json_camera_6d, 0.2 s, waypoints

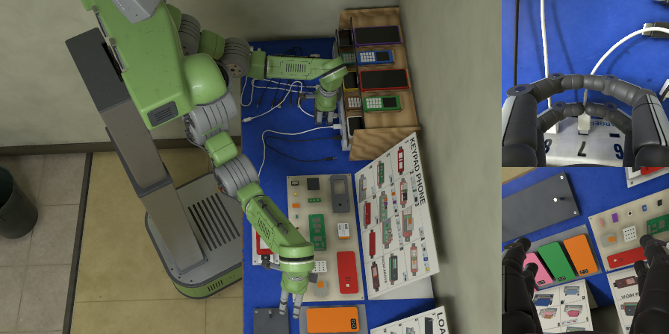R 122 322 1542, 6 46 88, 29 -86 43, 126, tips 18 -74 147, 18 74 147, -18 74 147, -18 -74 147. L 243 -172 1993, -4 50 86, -4 -86 50, 0, tips 18 3 131, 18 -8 130, -18 -8 129, -18 7 129. Base. Camera 2527, -6 -46 -88
{"right": {"position": [0.122, 0.322, 1.542], "rotation": [-0.955, -0.228, 0.190, 0.289, -0.856, 0.428], "gripper": 0.126, "thumb": [0.018, -0.074, 0.147], "index": [0.018, 0.074, 0.147], "middle": [-0.018, 0.074, 0.147], "ring": [-0.018, -0.074, 0.147]}, "left": {"position": [0.243, -0.172, 1.993], "rotation": [-0.999, 0.011, -0.051, -0.035, -0.864, 0.502], "gripper": 0.000, "thumb": [0.018, 0.003, 0.131], "index": [0.018, -0.008, 0.130], "middle": [-0.018, -0.008, 0.129], "ring": [-0.018, 0.007, 0.129]}, "base": [0.000, 0.000, 0.000]}

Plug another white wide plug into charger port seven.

{"right": {"position": [0.122, 0.322, 1.542], "rotation": [-0.955, -0.228, 0.190, 0.289, -0.857, 0.427], "gripper": 0.126, "thumb": [0.018, -0.074, 0.147], "index": [0.018, 0.074, 0.147], "middle": [-0.018, 0.074, 0.147], "ring": [-0.018, -0.074, 0.147]}, "left": {"position": [0.246, -0.172, 1.993], "rotation": [-0.999, 0.000, -0.045, -0.022, -0.864, 0.502], "gripper": 0.000, "thumb": [0.018, -0.008, 0.123], "index": [0.018, 0.008, 0.120], "middle": [-0.018, 0.005, 0.121], "ring": [-0.018, -0.005, 0.121]}, "base": [0.000, 0.000, 0.000]}
